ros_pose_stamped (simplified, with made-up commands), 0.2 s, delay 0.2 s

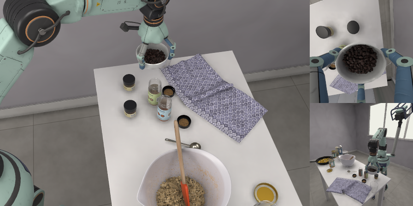R 564 -218 1056, 0 0 -100, 100 0 0, 98, tips 0 -59 147, 48 28 147, -49 28 147. Camera -127 -660 1924, 49 30 -81, 55 -83 2
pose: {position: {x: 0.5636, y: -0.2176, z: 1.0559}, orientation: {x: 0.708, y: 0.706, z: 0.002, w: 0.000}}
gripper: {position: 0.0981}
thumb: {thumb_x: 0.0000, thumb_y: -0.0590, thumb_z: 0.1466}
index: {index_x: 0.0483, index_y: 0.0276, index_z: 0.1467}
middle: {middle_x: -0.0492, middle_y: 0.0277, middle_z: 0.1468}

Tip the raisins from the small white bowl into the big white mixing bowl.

pose: {position: {x: 0.5392, y: -0.2510, z: 1.1009}, orientation: {x: 0.760, y: 0.650, z: 0.002, w: 0.000}}
gripper: {position: 0.0828}
thumb: {thumb_x: 0.0000, thumb_y: -0.0458, thumb_z: 0.1467}
index: {index_x: 0.0279, index_y: 0.0151, index_z: 0.1442}
middle: {middle_x: -0.0281, middle_y: 0.0148, middle_z: 0.1438}
